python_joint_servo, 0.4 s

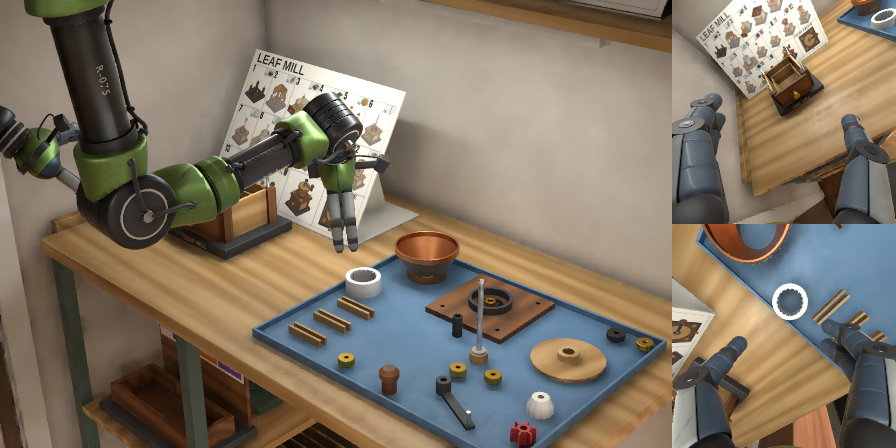R joints 7 0 100 34 -69 122, 535 -214 124, 13 0 -99, -69 -72 -9, 82, tips 0 -51 146, 12 49 147, -12 48 147. L joints -12 -53 135 37 -50 24, 306 134 211, 88 -10 -46, -37 -76 -54, 126, tips 0 75 145, 12 -74 147, -12 -74 147. Torso joints 810. Base. Camera -570 -1291 880, 64 63 -44, 69 -72 -3
right.servo_j([0.120, -0.003, 1.746, 0.600, -1.210, 2.123])
right.gripper.move(0.082)
right.move_thumb(0.000, -0.051, 0.146)
right.move_index(0.012, 0.049, 0.147)
right.move_middle(-0.012, 0.048, 0.147)
left.servo_j([-0.201, -0.929, 2.358, 0.646, -0.878, 0.417])
left.gripper.move(0.126)
left.move_thumb(0.000, 0.075, 0.145)
left.move_index(0.012, -0.074, 0.147)
left.move_middle(-0.012, -0.074, 0.147)
torso.move(0.810)
base.move(0.000, 0.000, 0.000)

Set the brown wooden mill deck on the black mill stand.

right.servo_j([0.335, 0.208, 1.417, 0.567, -1.103, 2.154])
right.move_thumb(0.000, -0.050, 0.146)
right.move_middle(-0.012, 0.049, 0.147)
left.servo_j([-0.202, -0.929, 2.358, 0.645, -0.878, 0.419])
